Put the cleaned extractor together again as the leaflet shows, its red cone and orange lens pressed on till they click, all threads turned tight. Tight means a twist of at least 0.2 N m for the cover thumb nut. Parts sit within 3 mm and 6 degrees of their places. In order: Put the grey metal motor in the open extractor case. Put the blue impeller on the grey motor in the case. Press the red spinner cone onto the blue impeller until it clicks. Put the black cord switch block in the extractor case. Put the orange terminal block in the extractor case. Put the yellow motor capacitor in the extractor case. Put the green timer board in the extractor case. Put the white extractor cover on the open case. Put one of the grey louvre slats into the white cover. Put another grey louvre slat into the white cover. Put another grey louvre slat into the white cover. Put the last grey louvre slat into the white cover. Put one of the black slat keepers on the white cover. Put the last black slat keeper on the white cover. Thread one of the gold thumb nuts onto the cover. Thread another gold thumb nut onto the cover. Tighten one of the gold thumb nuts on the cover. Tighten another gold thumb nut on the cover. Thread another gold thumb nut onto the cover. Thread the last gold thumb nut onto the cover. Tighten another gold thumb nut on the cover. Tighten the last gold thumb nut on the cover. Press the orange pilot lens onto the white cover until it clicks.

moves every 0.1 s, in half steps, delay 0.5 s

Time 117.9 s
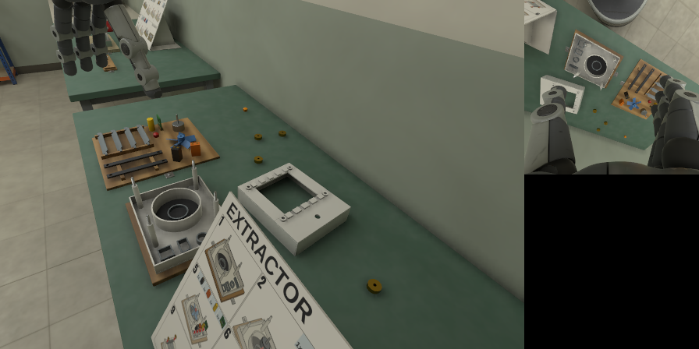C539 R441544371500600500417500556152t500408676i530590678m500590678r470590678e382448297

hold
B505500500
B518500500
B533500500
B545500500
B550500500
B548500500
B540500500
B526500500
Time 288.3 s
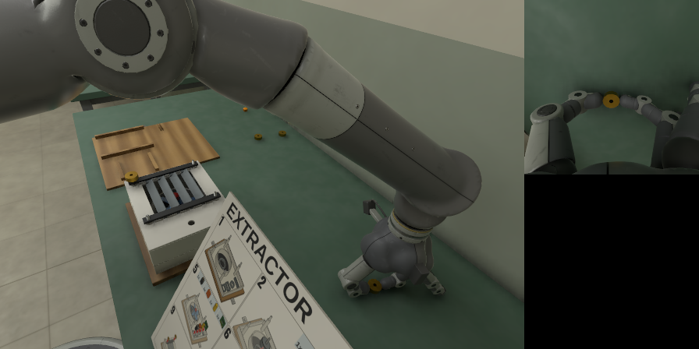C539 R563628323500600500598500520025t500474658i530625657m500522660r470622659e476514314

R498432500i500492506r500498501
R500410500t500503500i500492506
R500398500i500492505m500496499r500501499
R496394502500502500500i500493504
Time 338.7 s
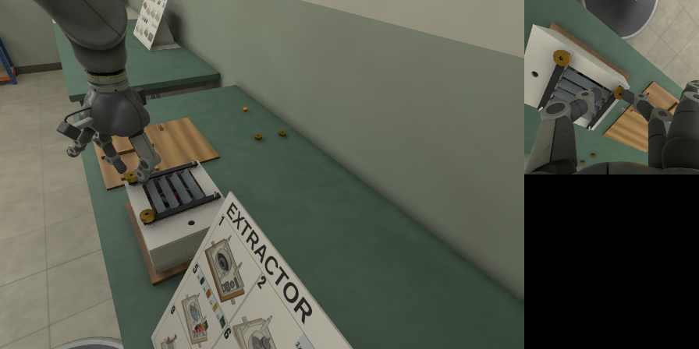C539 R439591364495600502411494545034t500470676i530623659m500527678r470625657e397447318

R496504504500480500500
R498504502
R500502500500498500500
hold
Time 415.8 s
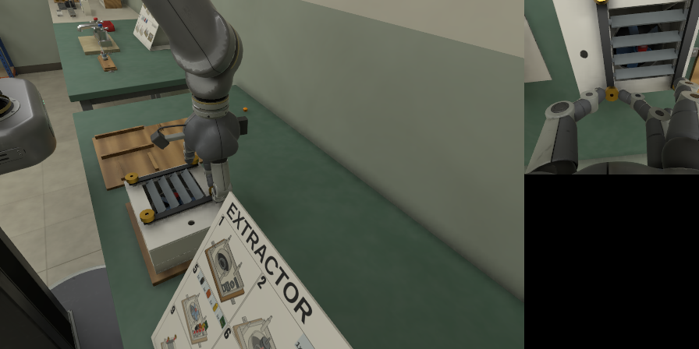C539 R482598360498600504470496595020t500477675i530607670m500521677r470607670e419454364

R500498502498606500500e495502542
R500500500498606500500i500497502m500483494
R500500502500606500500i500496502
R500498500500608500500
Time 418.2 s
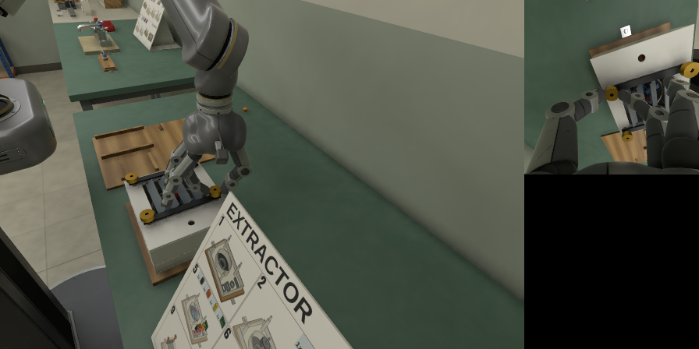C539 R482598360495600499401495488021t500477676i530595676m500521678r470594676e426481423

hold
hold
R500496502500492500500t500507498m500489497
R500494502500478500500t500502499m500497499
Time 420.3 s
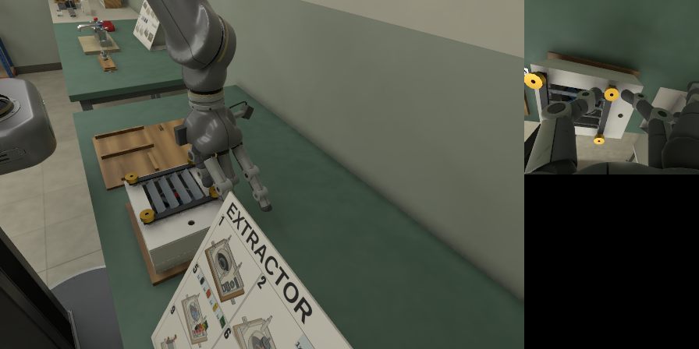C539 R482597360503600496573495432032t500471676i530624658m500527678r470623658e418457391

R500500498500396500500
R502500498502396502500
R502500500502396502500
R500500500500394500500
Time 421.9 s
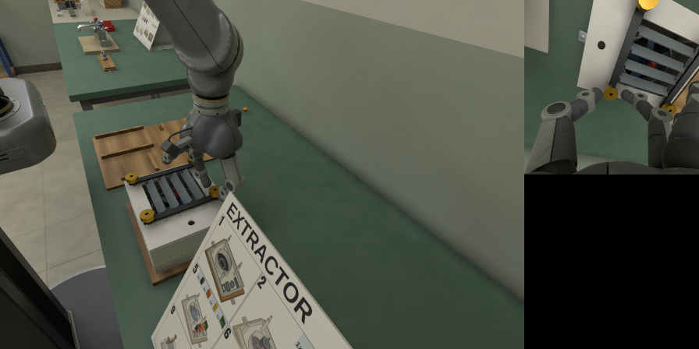C539 R482597360497600502420496560032t500471676i530624657m500527678r470624657e419454361

hold
hold
R500502500
hold
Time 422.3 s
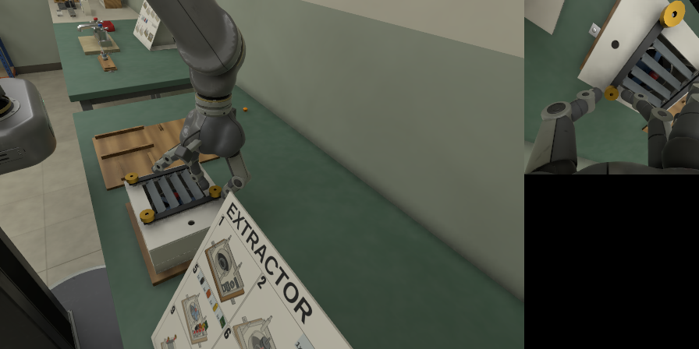C539 R482598360496600501411496545032t500471676i530624657m500527678r470624657e420454359

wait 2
Rt500505500m500494500
hold
Rt500505500m500494500
Rt500501500m500498499
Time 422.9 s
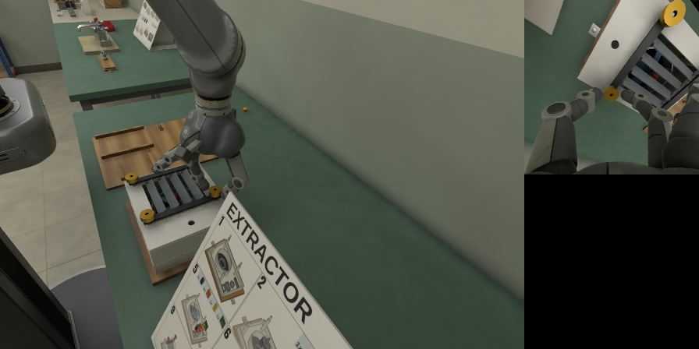C539 R482598360496600501411496545032t500471676i530624657m500527678r470624657e420454359

Rt500503498i500499501m500493497r500498501
Rt500508497i500493506m500486495r500493506
Rt500512496m500481493r500493506
Rt500512496i500492506m500480493r500492506
R500498500500524500500t500513496i500492506m500480492r500492506
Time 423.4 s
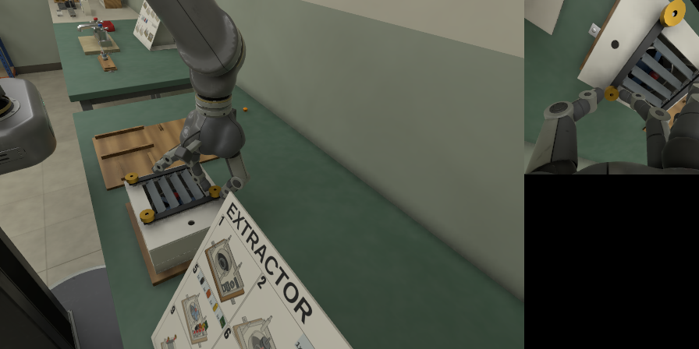C539 R482598360496600502411496545025t500475676i530624657m500523679r470624657e420454359

R500498500500568500500t500512496i500492506r500492506
R500498500500598500500i500492505r500492505
R500498500500608500500i500492505m500481493r500492505
R498498500500608500500i500492505r500492505
R498498500500606498500t500511496i500492505r500492505
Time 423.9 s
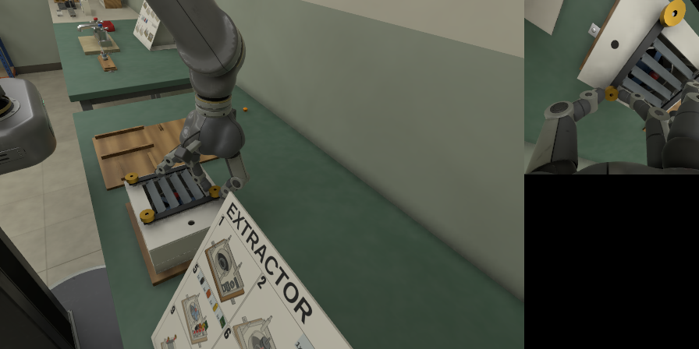C539 R482598360496600502411496545021t500477675i530618663m500521678r470617663e420454359

R498498500500606500500i500492505r500492504
R498498500500608500500i500494503m500482493r500493503
R500500500500606500500r500495502e496498538
R498498502500606500500r500496502
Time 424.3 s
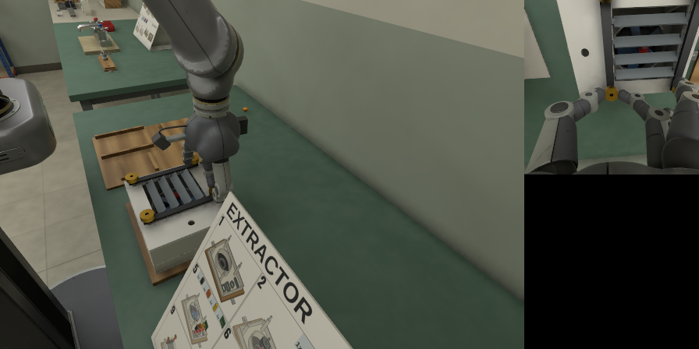C539 R482598360498600504457496590021t500477675i530608669m500521678r470607669e420454363

R498498502500606500500i500498501
R500498502500606500500i500498501
R500498502500606500500
R500498502500606500500
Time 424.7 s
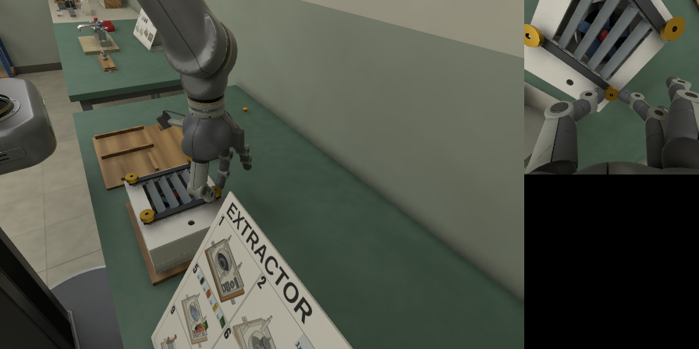C539 R482598360502600504546496589021t500477675i530598675m500521678r470597675e419453368

R500498502500606500500
R500498502498606500500
R500498502498608500500
R500498502500606500500
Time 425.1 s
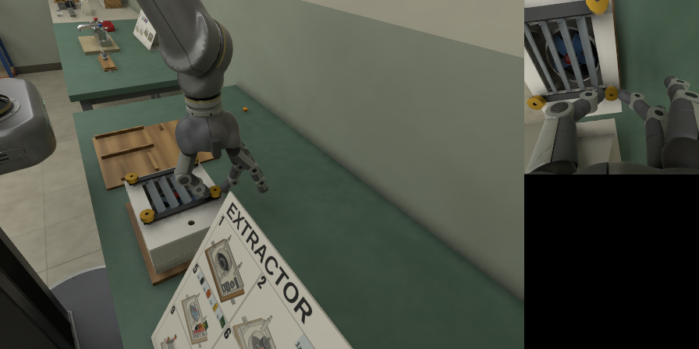C539 R482598360504600502593495536021t500477675i530596676m500521678r470594676e418453376

R502498502500606500500
R502498502500606500500e509528563
R502498502500606500500
R502498502500608500500
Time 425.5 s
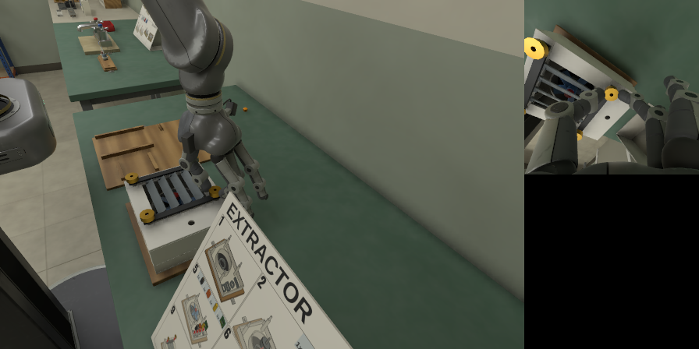C539 R482598360504600497585495448021t500477675i530596676m500521678r470594677e418455386

R502498500500608500500
R502498500500606500500
R502498500500606500500
R502498500500606500500
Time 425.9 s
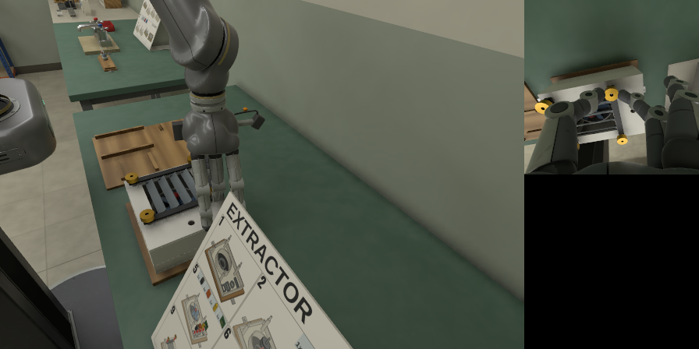C539 R482598360501600496520496402021t500477675i530596676m500521678r470594677e420460398

R502498500500606500500
R500498500500608500500
R500498500500582500500
R502498498500538500500
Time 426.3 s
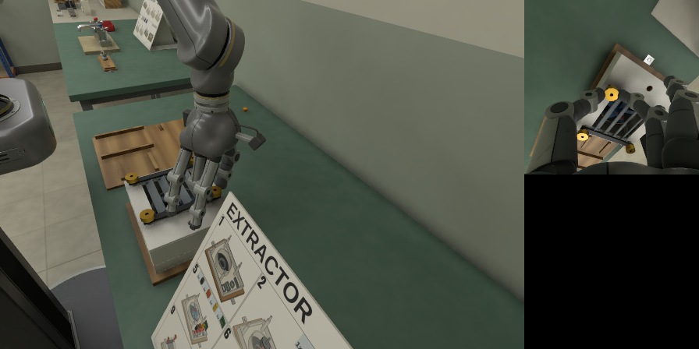C539 R482598360497600497441496419021t500477675i530596676m500521678r470594677e422468411

hold
R500498500t500510497i500499500m500483494
hold
R500498500500494500500t500505498m500491497
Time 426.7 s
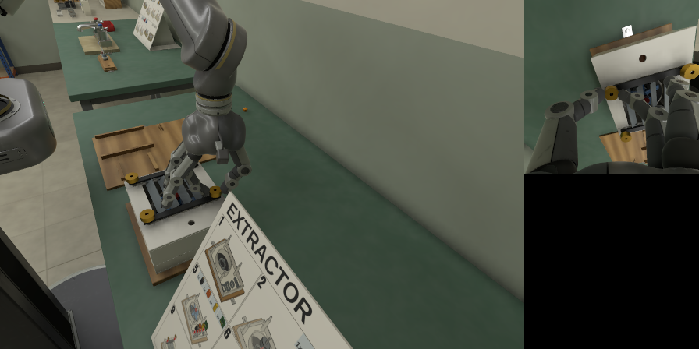C539 R482598360496600499401496486021t500477675i530596676m500521678r470594677e425479422

R500496500500486500500t500500499i500501500m500499500
R500496500500462500500t500498500m500501500
R500498500500426500500t500497500m500502500
R498500500500402500500t500496500m500503499
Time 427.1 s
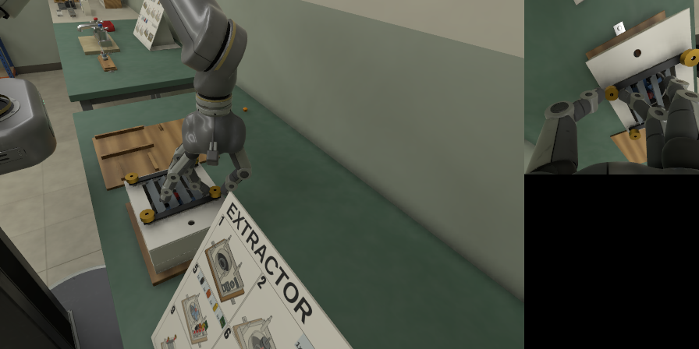C539 R482598360496600500400496495021t500477675i530595676m500521678r470594677e426482424

R498500500500394500500t500496500m500503499
R500500500500394500500t500498500i500504498m500503499r500504498
R500498500500396500500t500498500i500515491m500502500r500516491
R500498500500396500500i500521487r500517491
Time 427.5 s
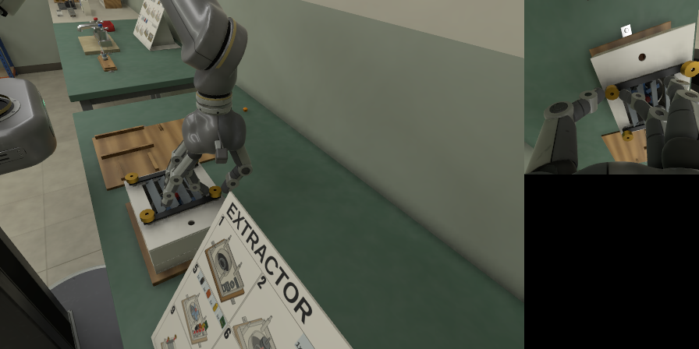C539 R482598360496600499404496474024t500476675i530596676m500523679r470594677e425479422

R498500500500394500500i500520487r500516490
R498500500500394500500i500515489r500515490
R498498500500396500500i500509493r500513490
R498498500500396500500i500506495r500510492
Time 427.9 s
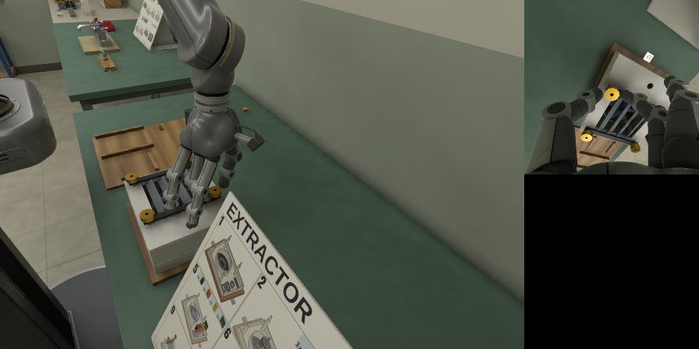C539 R482598360498600496452496412031t500472675i530598675m500526678r470596676e423469412

R498500500500396500500
R500500500500396500500r500505496
R500500500500396500500
R500500500500396500500r500504496
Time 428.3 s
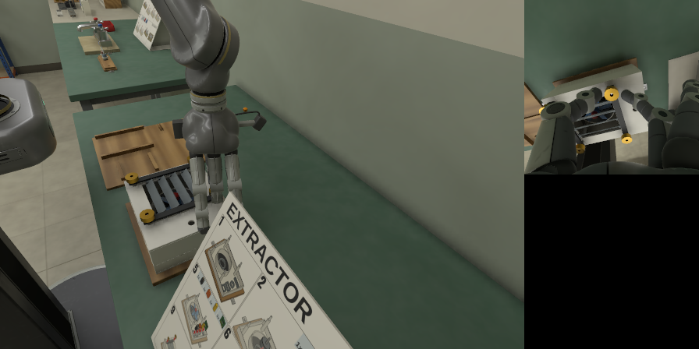C539 R482598360501600496532496405032t500471675i530620661m500527678r470617663e420460399

R500498500500396500500r500501499
R500498498500396502500
R500500498500394502500
R500500498502394500500
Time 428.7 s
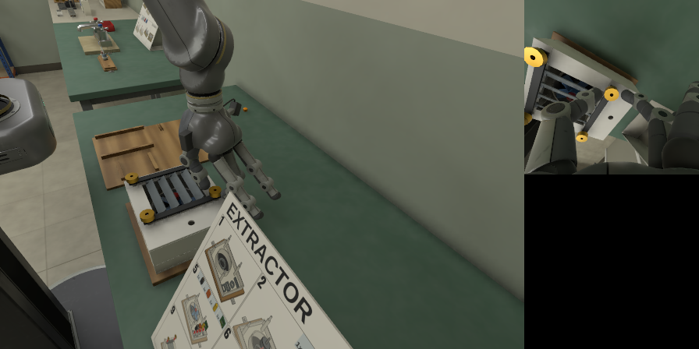C539 R482598360504600498590495458032t500471675i530625657m500527678r470623659e418455387

R500500498502396500500
R500500500500396500500
R500500500500396500500
R500500500500396500500e507502479
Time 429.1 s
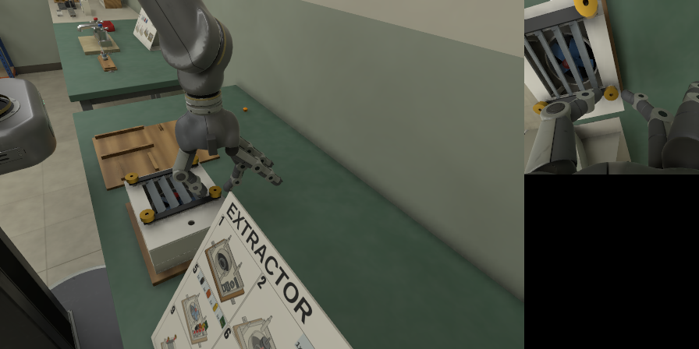C539 R482598360504600501593496536032t500471675i530625657m500527678r470625657e417453377

R500500500500396500500
R502500500500394500500
R502500500500394502500
R500502500500396502500
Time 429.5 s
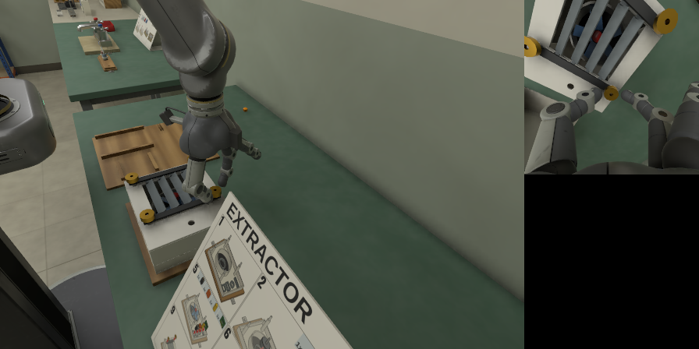C539 R482598360502600504537496593032t500471675i530625657m500527678r470625657e418453369

R500502500500396500500
R500502500500420500500
R502500500500462500500
hold
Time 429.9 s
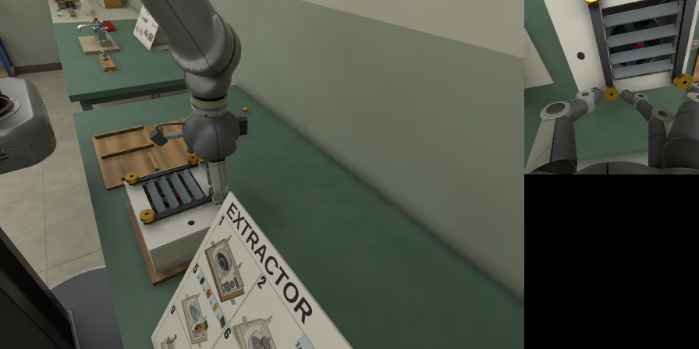C539 R482598360499600504458496591032t500471675i530625657m500527678r470625657e419453364

hold
hold
Rt500504500m500495500
hold
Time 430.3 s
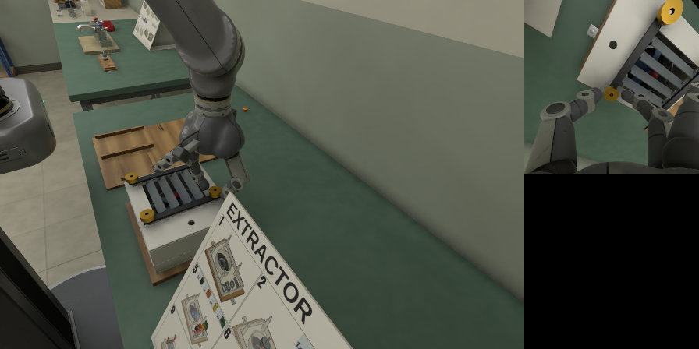C539 R482598360496600502413496548032t500471675i530625657m500527678r470625657e420454359

Rm500495500
Rt500504501m500495500
Rt500504501m500500499
R500500500t500499500m500498499
Rt500504498i500499501m500491497r500497502
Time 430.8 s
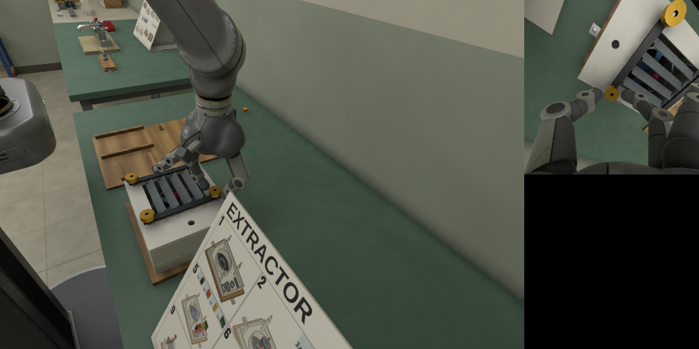C539 R483598360496600501411496545031t500472675i530625657m500526678r470625657e420454359

Rt500508496i500495505m500483494r500493506
Rt500512495i500491508m500479492r500493506
Ri500491507r500492506
R500500500500524500500t500512496i500492506m500480493r500492506
R500500500500568500500i500492506r500492506
R500498498500598500500i500492505r500492505
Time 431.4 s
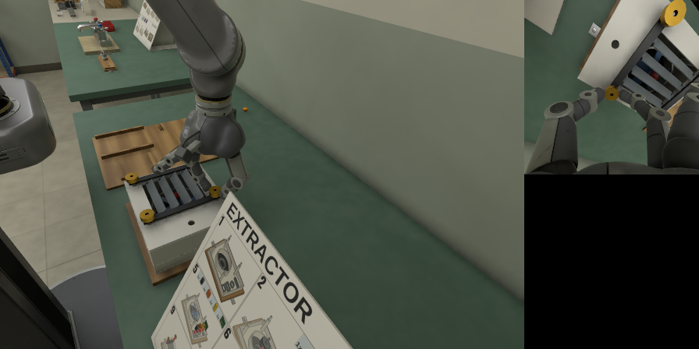C539 R482598360496600502411496545023t500476676i530624657m500522678r470623658e420454359

R498498500500606500500i500492505r500492505
R498500500500608500500i500494504r500492505
R498500500500608500500i500493504r500492505
R498500500500608500500r500492504e494498532
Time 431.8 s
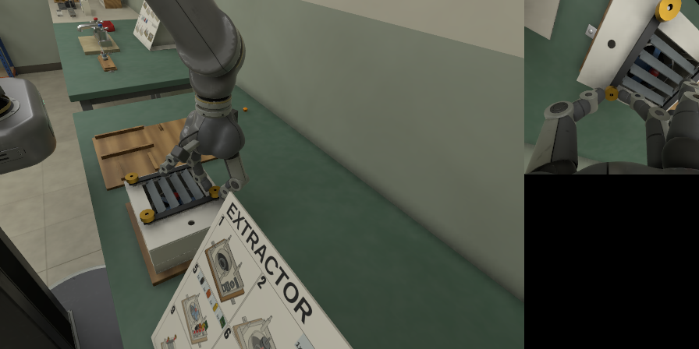C539 R482598360496600502418496558020t500477675i530614666m500521677r470614666e420454359

R498500500500606500500i500497501m500481493r500495502
R498500500500606500500i500497501r500497501
R498500502500606500500i500497501m500482493r500496501
R498500502498606500500t500511496i500495502
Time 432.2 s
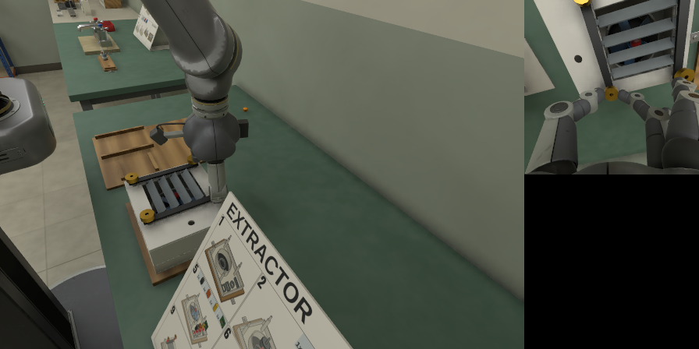C539 R482598360499600504476496597020t500477675i530606671m500520678r470606671e420454364

R498500502498606500500
R500500502500606500500
R500500502500606500500
R500498502500606500500
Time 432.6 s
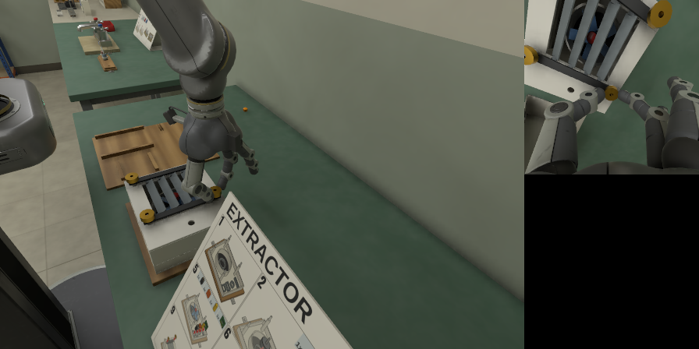C539 R482598360503600504563495577020t500477675i530600674m500520678r470598675e418453370

R500500502500606500500e502512553
R500500502500608500500
R500498504500606500500
R500500502500606500500
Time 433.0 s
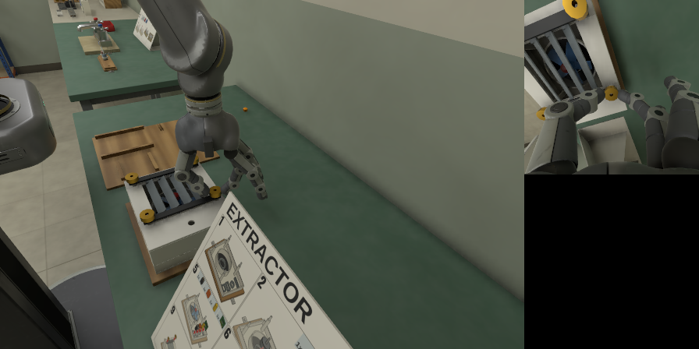C539 R482598360504600500600496507020t500477675i530596676m500520678r470594676e418454378

R502500502498606500500
R502500502498606500500
R502500502500606500500
R502500500500606500500
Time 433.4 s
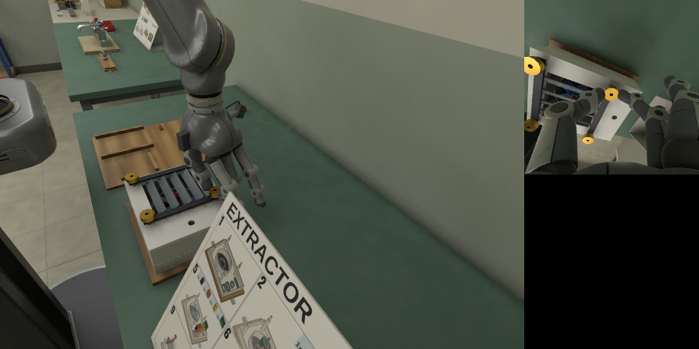C539 R482598360503600497573496431021t500477675i530596676m500520678r470594676e419456389

R502500500500606500500
R502500500500606500500
R502500500500608500500
R502500500500606500500
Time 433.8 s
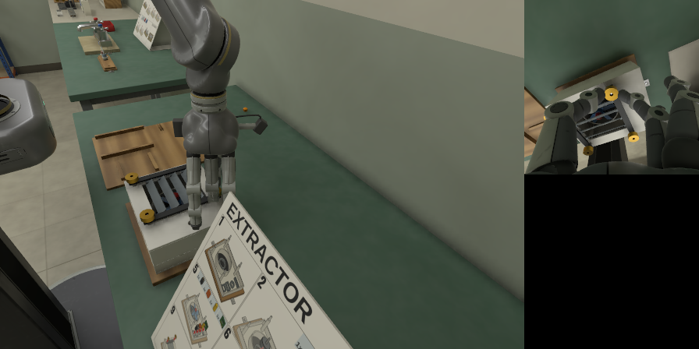C539 R482598360500600495509495401021t500477675i530596676m500521678r470594676e420462401

R502500500500606500500
R502500500500582500500
R502500498500538500500
hold
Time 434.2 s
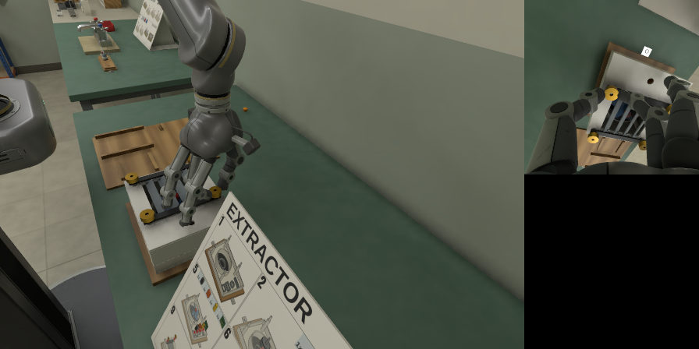C539 R482598360497600497426496433020t500477675i530596676m500520678r470594676e423470413

R500498500500500500500
hold
hold
R502498498500490500500t500506498m500490497
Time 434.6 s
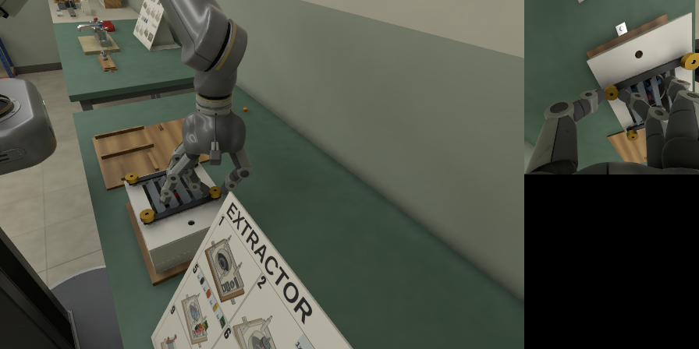C539 R482598360496600500400496494020t500477675i530596676m500521678r470594676e426481423

R502498500500476500500t500501500m500499500
R500498500500444500500t500498500m500501500
R500498500500410500500t500497500m500502499
R498500498500394500500t500495500m500503499
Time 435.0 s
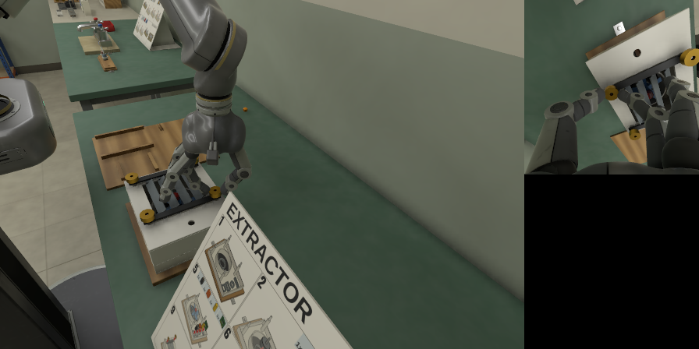C539 R482598360496600500400496495020t500477675i530596676m500521678r470594676e426481424

R498500498500392502500i500502499m500503499r500502499
R500500500500394502500t500498500i500505497r500506498
R500500502500396500500t500499500i500515491m500502500r500517491
R498498500500396500500t500499500i500520488r500520489
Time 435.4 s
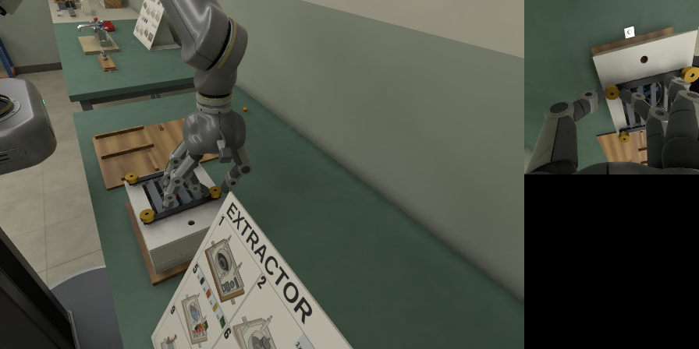C539 R482598360496600498406496465024t500476675i530596676m500523679r470594676e425478421

R498498500500396500500i500519488r500519488
R498500500500394500500r500514490
R500500500500394500500i500509493r500509492
R500498500502396500500r500506495
